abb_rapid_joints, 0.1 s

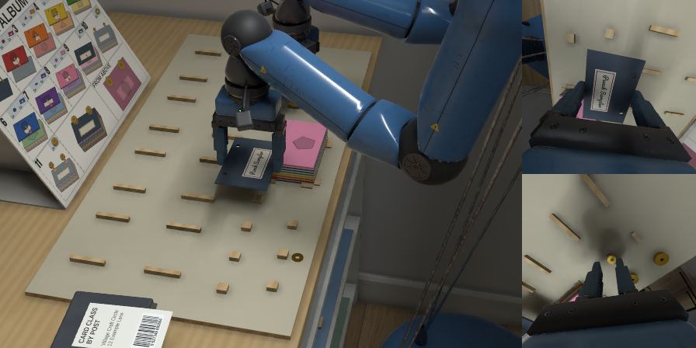R joints -7 2 105 0 -108 -141, 443 -169 52, 0 0 -100, -52 -85 0, 26. L joints -20 7 105 0 -112 -69, 448 87 78, 1 1 -100, 100 4 1, 83. Torso joints 730. Base. Camera 106 1167 918, 23 -76 -61, -96 -27 -2
T_ROB_R: MoveAbsJ [-7.4,2.4,105.5,-0.2,-107.8,-141.2], vmax, fine, tool0;
T_ROB_R: g_MoveTo 26.3;
T_ROB_L: MoveAbsJ [-19.5,7.0,104.7,-0.5,-111.6,-68.6], vmax, fine, tool0;
T_ROB_L: g_MoveTo 82.9;
Set_torso [729.6];
Set_base [0.0,0.0,0.0];

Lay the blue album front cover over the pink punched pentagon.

T_ROB_L: MoveAbsJ [-28.7,6.4,105.3,0.0,-111.6,-59.2], vmax, fine, tool0;
T_ROB_L: g_MoveTo 75.0;
Set_base [0.0,0.1,0.0];
